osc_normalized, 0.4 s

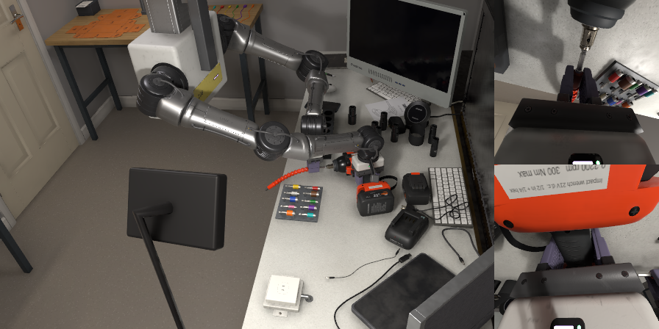R 640 1 31, 0 0 -100, -84 -54 0, 46. L 448 10 44, 1 -7 -100, 46 -88 6, 14. Base. Camera 816 -1203 1091, -36 70 -62, 92 37 -12

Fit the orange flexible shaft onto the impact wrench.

[0.000, 0.000, 0.000, 0.000, 0.000, 0.000, 0.32, 0.046, 0.022, -0.008, 0.017, -0.016, 0.002, 1.00, 0.000, 0.000, 0.000]
